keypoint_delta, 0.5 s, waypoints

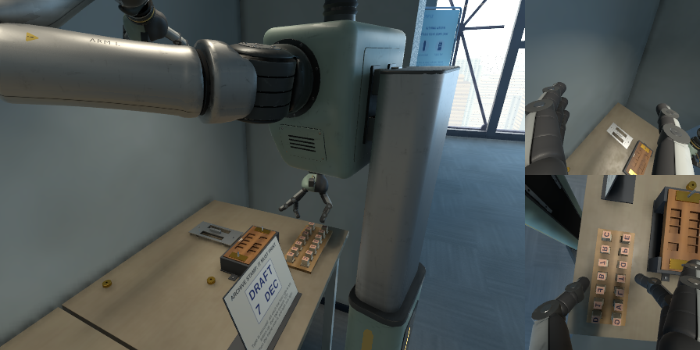R 152 508 882, -18 91 -36, -96 -7 29, 67, tips 0 -44 145, 23 100 131, 0 41 147, -23 100 131. L -272 -35 819, -14 43 89, 99 1 15, 126, tips 0 76 145, 23 -74 147, 0 -74 147, -23 -74 147. Base. Camera 1423, -1 37 93, 100 3 0

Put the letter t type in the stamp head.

R488500492480520581545502468t500512500i500503497m500488500r500503497 L500500500
